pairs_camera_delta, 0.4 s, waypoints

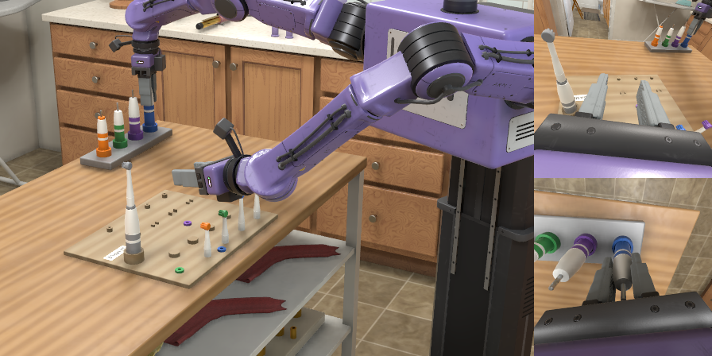R -302 -202 2203, 0 93 37, 19 -36 91, 25. L -140 -8 1573, -71 -2 71, 69 -26 68, 42. Base. Camera 742, 0 -93 -37

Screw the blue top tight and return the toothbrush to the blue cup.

R: position x=+11 y=-9 z=-59 rotation rx=+0.0 ry=-22.5 rz=-8.8 grip=-9 | L: position x=+1 y=+0 z=+0 rotation rx=+0.1 ry=+0.1 rz=+0.1 | base forward=+0 left=+0 turn_left=+0.0
